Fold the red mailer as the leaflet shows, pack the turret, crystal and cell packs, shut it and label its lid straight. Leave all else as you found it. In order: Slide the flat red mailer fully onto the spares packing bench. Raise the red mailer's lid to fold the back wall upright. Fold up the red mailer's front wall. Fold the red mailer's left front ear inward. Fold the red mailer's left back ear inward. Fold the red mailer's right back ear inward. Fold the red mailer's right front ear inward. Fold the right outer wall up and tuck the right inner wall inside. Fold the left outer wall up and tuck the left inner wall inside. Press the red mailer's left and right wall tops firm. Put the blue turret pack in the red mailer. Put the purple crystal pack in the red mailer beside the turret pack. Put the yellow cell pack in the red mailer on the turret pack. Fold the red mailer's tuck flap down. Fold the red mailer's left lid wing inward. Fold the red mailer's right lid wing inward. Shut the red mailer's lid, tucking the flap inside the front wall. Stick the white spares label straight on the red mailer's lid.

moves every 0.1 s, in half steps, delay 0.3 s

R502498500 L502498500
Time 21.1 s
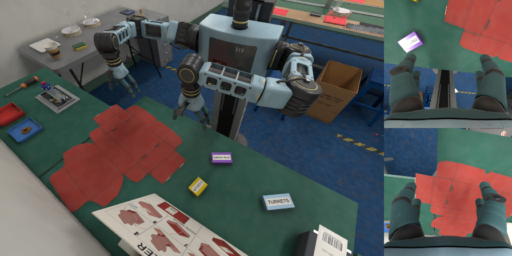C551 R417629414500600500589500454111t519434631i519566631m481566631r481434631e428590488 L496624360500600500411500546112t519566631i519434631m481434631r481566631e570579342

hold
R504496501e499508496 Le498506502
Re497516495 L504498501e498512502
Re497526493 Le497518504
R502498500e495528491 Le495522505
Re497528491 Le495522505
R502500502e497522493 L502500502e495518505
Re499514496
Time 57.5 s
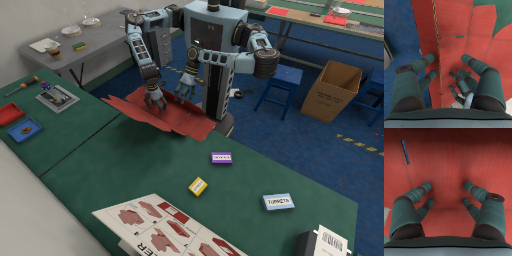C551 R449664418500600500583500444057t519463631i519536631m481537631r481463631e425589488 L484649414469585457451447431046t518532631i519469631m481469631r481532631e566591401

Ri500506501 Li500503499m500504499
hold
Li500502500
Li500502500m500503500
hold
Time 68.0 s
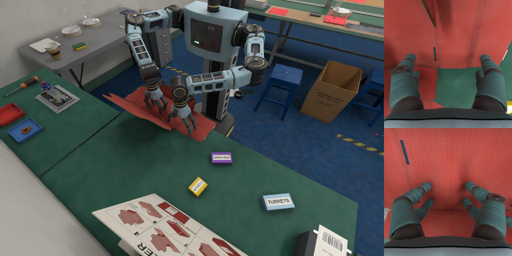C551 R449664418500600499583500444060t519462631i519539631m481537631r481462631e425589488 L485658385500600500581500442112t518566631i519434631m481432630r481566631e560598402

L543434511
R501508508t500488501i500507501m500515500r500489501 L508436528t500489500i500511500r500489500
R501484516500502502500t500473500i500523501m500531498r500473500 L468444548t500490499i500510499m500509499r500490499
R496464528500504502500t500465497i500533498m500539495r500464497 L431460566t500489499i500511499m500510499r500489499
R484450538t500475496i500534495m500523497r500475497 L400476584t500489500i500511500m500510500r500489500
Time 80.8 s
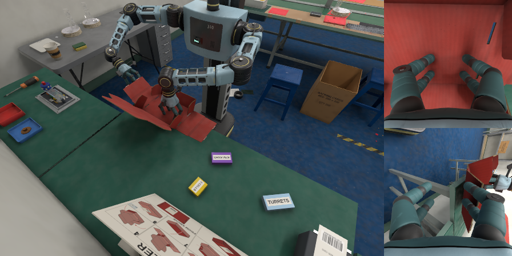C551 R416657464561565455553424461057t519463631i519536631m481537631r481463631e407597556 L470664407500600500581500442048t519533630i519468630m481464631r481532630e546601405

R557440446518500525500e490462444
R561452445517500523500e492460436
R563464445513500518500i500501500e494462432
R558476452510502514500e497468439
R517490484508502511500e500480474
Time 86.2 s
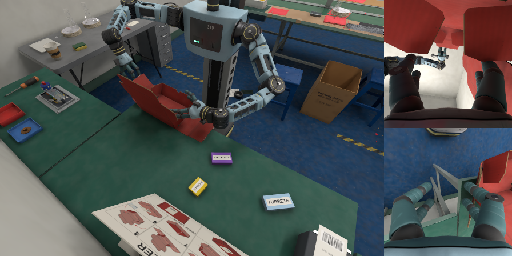C551 R413647463528594479575465444058t519463631i519537631m481537631r481463631e406588550 L483642403421517559442512419112t518568631i519434631m481434631r481566631e591629413

Lt500491502i500514503m500514503r500486503
Ri500500499 Lt500491502i500513503m500513503r500487503
L498502500498500502500t500493501i500510501m500510501r500490501
L498502500t500495500i500508500m500507500r500493500
L498502500497500504500t500496500r500495500
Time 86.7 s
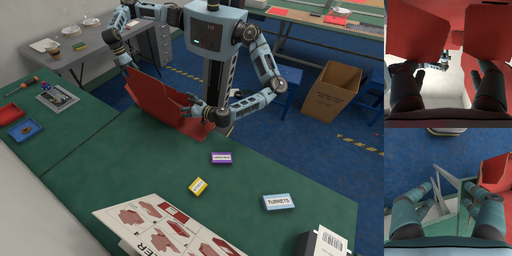C551 R413647463528594479575465444057t519463631i519537631m481537631r481463631e406588550 L485644405420518558442504419094t518557633i519447634m481448634r481552634e593629414

L498504500497500504500t500496500i500505500m500504500r500496500
L498504500495500503500t500495500i500505499m500504499r500496499
R504496499 L496504499495500503500m500504499r500496499
R521480483500498500500 L496504497493500505500t500496499i500504499m500504499r500496499
R539462468 L496506497493500505500t500495499i500504499m500505499r500495499
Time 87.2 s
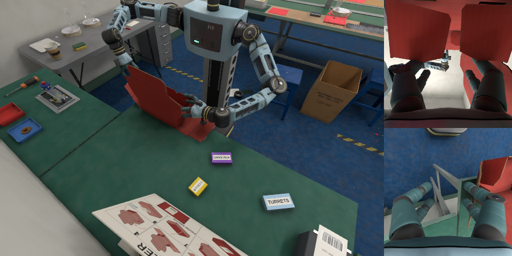C551 R413647463528594479575465444057t519463631i519537631m481537631r481463631e406588550 L484645404420517558442501419078t518550633i519456634m481456634r481544634e592630414

R555456456i500501501 L499504496t500494499i500505499m500505499r500494499
R562460455e499470453 L499504494t500493499i500507498m500507498r500493498
R563470457 L497504493t500491499i500509498m500509498r500491498
R561480459 L497502495t500489498i500511497m500512497r500489497
R561488461497500495500 L496502499502500500500t500487498i500512498m500513497r500488497
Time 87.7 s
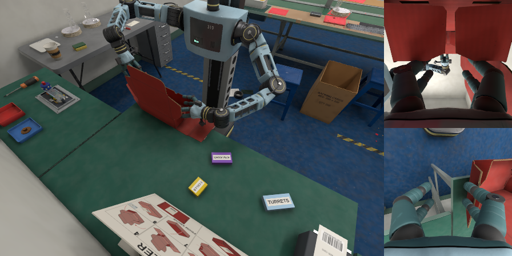C551 R420641457528594480576465445057t519463631i519537631m481537631r481463631e406585545 L483645403420518557442497419062t518542632i519464632m481463633r481536633e591630414

R556494462493500491500 L498504502t500493499i500505499m500506498r500495498
R542498474493500491500i500501500 L499504504504500499500t501499500i500499500m500499500r500501500
R524500486 L499506506t501503501i500495501m500494501r500506501
L499506506502500498500t500504501i500494501m500493501r500507501
Li500494501m500494501r500506501
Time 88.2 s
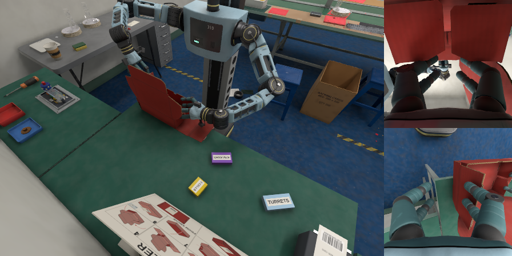C551 R431638449531592478575462446058t519463631i519537631m481537631r481463631e406582537 L482646403420517557442498419040t518530630i519474630m481475630r481525630e590631414

Lt500503500i500494500
Lm500497500r500503500
Li500495500m500497500
Lr500502500
Ri500500499 Lt500502500i500495501
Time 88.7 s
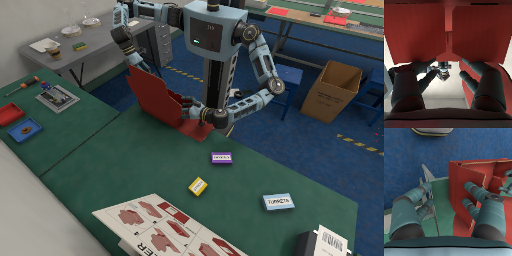C551 R432638448532592477574460446058t519463631i519537631m481537631r481463631e406582537 L482646403420518557442499419048t518534631i519470630m481467631r481533631e590631414

R511502494496500497500
R527504484491500491500 Lm500499500r500501500
R540510474487500482500
R545516471484500475500 Lr500501500
R545522473480500473500i500500501
R540528474480500473500
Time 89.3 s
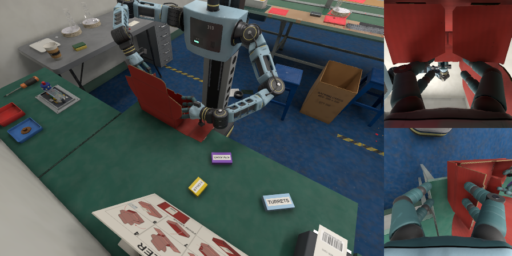C551 R434639447535590474573457447057t519463631i519537631m481537631r481463631e405583536 L482646403420518557442499419050t518534631i519468631m481465631r481534631e590631414

R538534476483500477500t500499500i500502501m500504500r500499500
R534538477486500484500
R529534480498500498500t500501500i500502500r500501500
R524526486512500516500t500501500r500501500
R515518492522500530500t500505500i500496500m500496500r500505500
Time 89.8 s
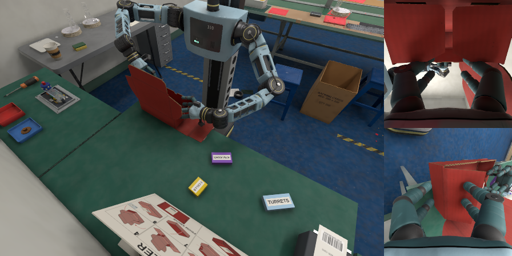C551 R443645440550578463563438454057t519463631i519536631m481536631r481463631e405589535 L482646403420518557442499419051t518535631i519468631m481465631r481535631e590631414

R507516497523500534500m500495500
R502516500521500534500t500505500i500495500r500505500
R502516498521500532500m500495500e516462446
R502514498521500534500t500501500i500499500m500499500r500501500
R505514497517502533500t500506499i500491499m500491499r500509499
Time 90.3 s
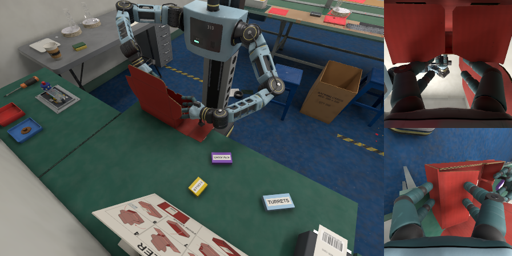C551 R446649439540587471571451449052t519467631i519535631m481536631r481466631e406585526 L482646403420518557442499419051t518535631i519468631m481465631r481535631e590631414

R505514497515502535500t500511498i500484497m500484497r500516497
R507514497513502534500t500517496i500475494m500475494r500525493
R504516499511502534500t500498500i500499500m500500501r500498500
R506518499511502534500t500494501i500504501r500494501
R506520499511502532500t500493502i500507502
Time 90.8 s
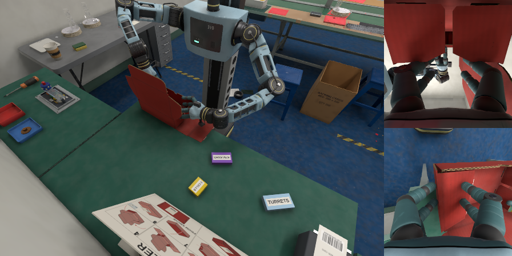C551 R446652439519597483579475444038t519474630i519529630m481527630r481474631e410578516 L482646403420518557442499419051t518535631i519468631m481465631r481535631e590631414

R504522499513502532500t500498501i500505502m500506501r500496501
R502522500512502530500t500502500i500497500m500495499r500504499
R502520502510502528500t500506499i500490499m500489498r500510498
R499520504507502523500i500490498
R499518506505502519500t500505499i500492499m500492498r500508499
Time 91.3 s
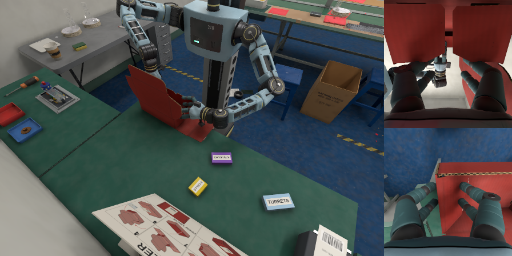C551 R447656438496600492581498441041t519471631i519529631m481529631r481471631e416573505 L482646403420518557442499419051t518535631i519468631m481465631r481535631e590631414

R497516506t500504500i500494499m500494499r500507499
R495514505499500504500t500504499i500494499m500494499r500507499
R493512507496498497500t500506499i500492498m500492498r500510498
R493508507495498493500t500506499i500491498m500491498r500511498
R491510509493498491500t500506499i500489497m500490497r500512497
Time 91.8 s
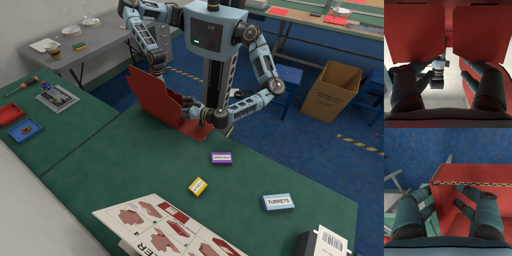C551 R446659439482598496579512440024t519478630i519519629m481518629r481479630e419572500 L482646403420518557442499419051t518535631i519468631m481465631r481535631e590631414

R491510509494498489500i500487496m500488496r500512496
R489512508494498489500t500506498i500486495m500487495r500513495
R489512508494498489500i500485495m500485494r500513495
R488512510495498491500t500506498i500483494m500484494r500514495
Rt500506498i500481493m500482493r500514495
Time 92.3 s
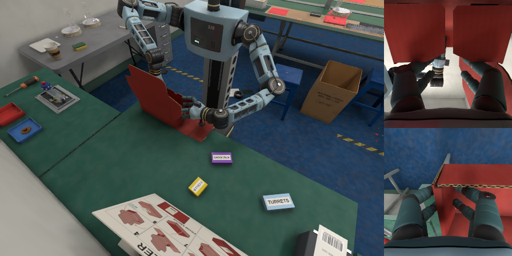C551 R445659439487599491580505441019t519483629i519518629m481517629r481483629e416573505 L483646403420518557442499419051t518535631i519468631m481465631r481535631e590631414

R489510508t500506498i500480492m500481492r500515495
Rt500508497r500516493
Rt500508497i500479492m500480491r500517493
Rt500509497i500478491m500478491r500518492
Ri500476490m500477490r500519492
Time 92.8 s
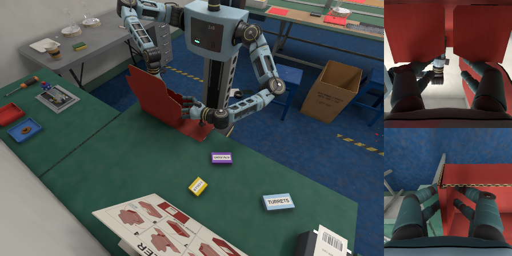C551 R445659440491599488581500441018t519484629i519519630m481517630r481485629e415574507 L483646403420518557442499419051t518535631i519468631m481465631r481535631e590631414

Rt500510496i500475489m500475489r500520491
Ri500473489m500474488r500521491
Rt500511496i500472488m500473487r500522490
Rt500511495i500471486m500472486r500523489
Rt500512495i500470486m500471485r500523488
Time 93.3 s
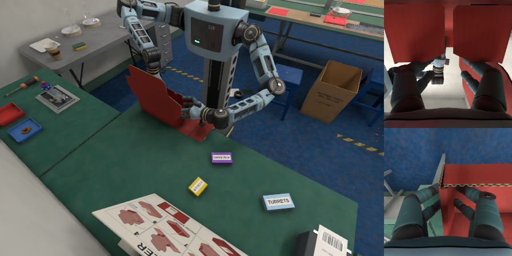C551 R445659440492599488581500441017t519486628i519519630m481517630r481486628e414574508 L483646403420518557442499419051t518535631i519468631m481465631r481535631e590631414

Ri500473486r500523487
Rt500509496i500481490m500479488r500521489
Ri500480489m500478487r500521488
Rt500510495i500479488m500477486r500522487
Rt500511495i500478488m500476486r500523487
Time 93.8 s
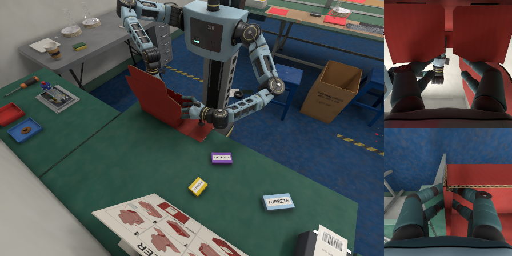C551 R444660440491599488581500441003t519490626i519510627m481510627r481491627e414574508 L482646403420518557442499419051t518535631i519468631m481465631r481535631e590631414

Ri500477487m500475485r500524486
Rt500512494i500476486m500474484r500525485
Ri500475485m500473483r500526484
R500506502t500511494i500476486m500474484r500524485 L497494504t501502500i500496500m500498500r500502500
R502504500t500508497i500481490m500479489r500519490 L495476505500498498500t501501500m500499500r500501500
R504504501t500505498i500485493m500483491r500516492 L491462507499488492500t500505500i500493500m500496500r500504500
Rt500503499i500488495m500486494r500513494 L487456508497474479500t500504500i500494500m500496500r500504500
R504504501t500503499i500490496m500488495r500512495 L486464510495458465500
Rt500502500i500492497m500490496r500511496 L484472512493444454500
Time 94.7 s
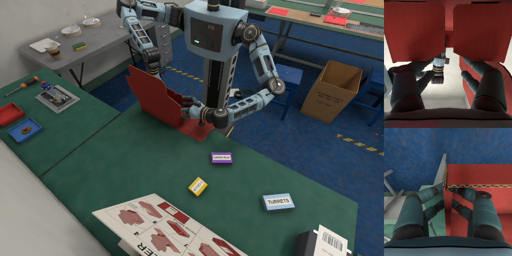C551 R444660440491599489581501441003t519490627i519510627m481510627r481490627e415574508 L482644404420519557442500418055t519536631i519465631m481464631r481536631e591629413

Ri500493497m500491496r500510496 L484476514490436448500
Ri500494498m500492497 L482476513490432448500
Rt500502499i500495498m500493497r500510496 L480476513490428448500
L476476510490426446500
Ri500495498r500509496 L467478505498428447500
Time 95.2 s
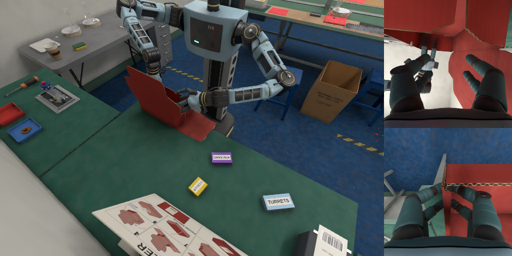C551 R444660440491599489581501441005t519489628i519510627m481510628r481489627e415574507 L478639405415545528473507404063t519540631i519460631m481461631r481539631e599615410

Rm500493497 L456482499512432451500
Ri500496498 L443492501531438456500
Rm500494497 L434502508551444459500
Rt500501500r500509497 L429512515562448463500
L428518521570450466500
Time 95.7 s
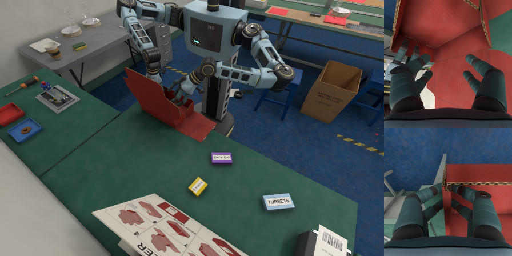C551 R444660440491599489581501441005t519489627i519510628m481510628r481489627e415574507 L471636406436577491526510404063t519540631i519460631m481460631r481540631e581608403

L431522528570452468500
L434526534567456472500
Rt500502499i500496499m500494498 L435528541552466478500
L432530548535476485500
L434532548519486493500
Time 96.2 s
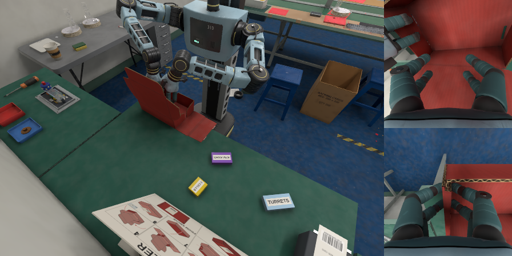C551 R444660440491599489581501441006t519488628i519510627m481510628r481489627e415574507 L458639410456589509559536428063t519540631i519460631m481460631r481540631e555608404

L440534545
Rr500508497 L454534535
L472534522
L488532510
L497528504
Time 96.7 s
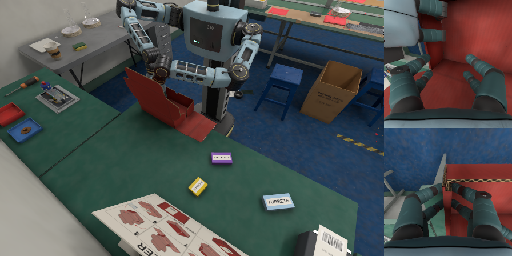C551 R444660440491599489581501441006t519489627i519511628m481510628r481489627e415574507 L445646419462590522572543445063t519540631i519460631m481460631r481540631e541610409

L500526502
R502508500 L502524500
R502510500 L502528500
L500532500
R502512500 L500532502i500504501
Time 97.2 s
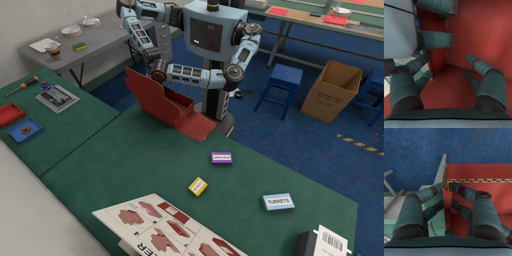C551 R444660440491599488581501441006t519489627i519511628m481510628r481489627e415574507 L443651421462590522571544446065t519540631i519458631m481460631r481540631e540613410

Li500507501m500503501
Rr500509497 Li500510502m500505501
R504508499m500495498 Li500512502m500507501
Ri500497499r500510496e503498496 Li500514502m500509501
Li500516502m500510501
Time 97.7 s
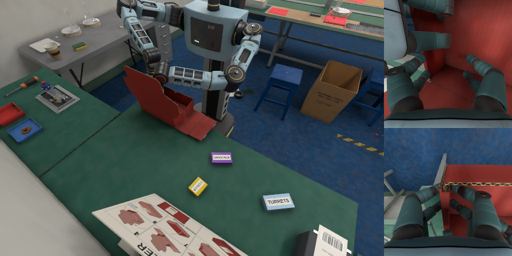C551 R444661440491599488581501441006t519488627i519510628m481509628r481488627e415575507 L443653421459588524570547447071t519540631i519452630m481454630r481540631e541614410

Li500518502m500511501
Rm500496498 Li500519502m500512501
Li500519502m500512501
Li500520501m500512501
Li500520501m500512501
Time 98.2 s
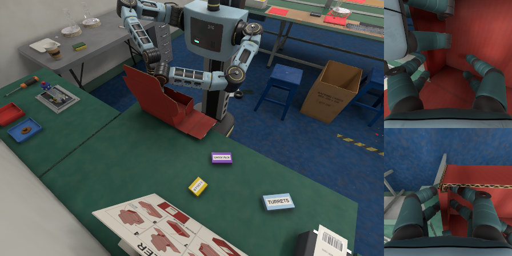C551 R444661440491599488581501441006t519488627i519510628m481509628r481488627e415574507 L443653421458588524570548447069t519540631i519454630m481456631r481540631e541615410

hold
Rt500501500i500499500m500498500r500504499 L500510500i500520500m500511500
Rt500499500i500501500m500501500r500499500 L500484500m500511500
Rt500497500i500502500m500502500r500497500 L511462492i500519500
Rt500495500i500504500m500504500r500496500 L529446480i500517500
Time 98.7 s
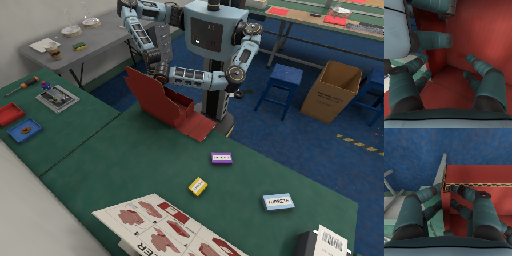C551 R444661440491599488581501441006t519488627i519510628m481510628r481488627e415574507 L443652421458587524570548447066t519540631i519458631m481459631r481540631e541614410

Rt500487502i500515502m500516502r500486502 L554436466m500498500
Rt500481503i500523502m500524502r500480503 L576438453t500497500i500495499r500497500
Rt500483503i500521502m500521502r500481503 L591448445i500489499m500495499
Rt500488502i500514501r500487502 L600458445500502498500t500498500i500488499r500498500
Rm500506501r500493501 L607472450503502496500i500492500m500498500
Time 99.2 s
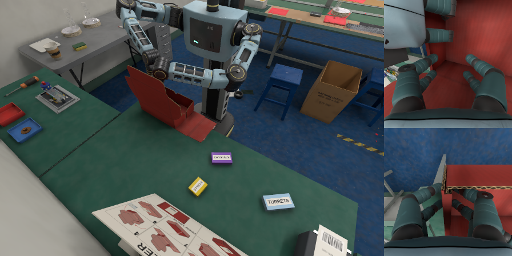C551 R444662440492599489581500441023t519479628i519519629m481519629r481480628e415574507 L447644417461589522571544446047t519540631i519476632m481468631r481540631e545610407

Rm500503501 L615482453
Rr500498500 L620488458505500497500
Rt500499500 L624490458505500497500
L624492458505500497500
L624496458505500497500
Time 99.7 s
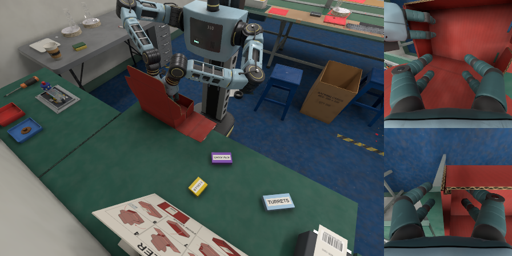C551 R444662440492599489581500441056t519464631i519536631m481536631r481464631e415574507 L468637406462590523572544446057t519537631i519464631m481463631r481537631e564609402

L624502460506500499500
L623512466508502503500
R491498480510500502500 L622524470511502510500
R480496448524502502500 L621536476514502514500
R478498436530502501500 L621546478515500519500
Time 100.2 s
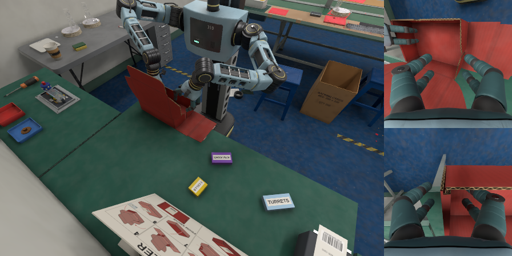C551 R444662440492599489581500441057t519463631i519536631m481537631r481463631e415574507 L495637397462589526572546448058t519537631i519463631m481463631r481537631e586608404

R482506447526502500500 L618552480517498521500
R488516470516500500500 L612560481517496523500
R494524489 L602570483516492525500
R496522499502500500500 L594582484516486525500
Rm500501500 L588590483516484525500
